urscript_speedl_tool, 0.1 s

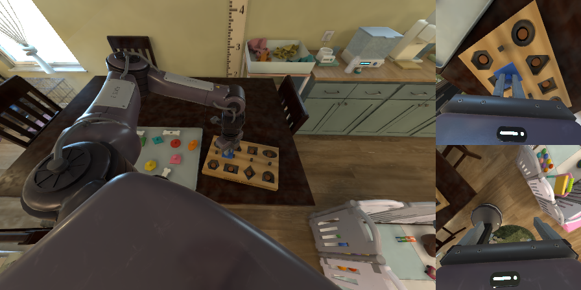R 549 369 4, 0 100 0, 82 0 -57, 110. L 46 570 360, 0 100 0, 77 0 64, 14. Base. Head 35 55. Camera 670, 0 82 57, 100 0 0

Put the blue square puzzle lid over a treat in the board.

speedl(in_tool([0.000, 0.000, 0.000, 0.00, 0.00, 0.00]), a=5) # right
rq_move(0) # right
speedl(in_tool([-0.078, 0.217, 0.002, 0.00, 0.00, 0.00]), a=5) # left
rq_move(230) # left
set_base([0.000, 0.000, 0.00])
set_head([0.00, 0.00])
